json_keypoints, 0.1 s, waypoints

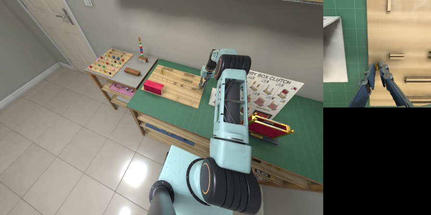R 692 106 34, 0 0 -100, -27 96 0, 13. Base. Camera -18 163 720, 48 21 -85, 40 -91 0
{"arm": {"points": [691.4, 106.2, 153.9, 696.1, 90.7, 33.9, 687.3, 122.3, 34.0]}, "base": [0.0, 0.0, 0.000]}

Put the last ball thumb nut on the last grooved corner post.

{"arm": {"points": [690.6, 106.3, 253.9, 694.4, 96.7, 133.9, 688.9, 116.3, 133.9]}, "base": [0.0, -0.8, 0.001]}
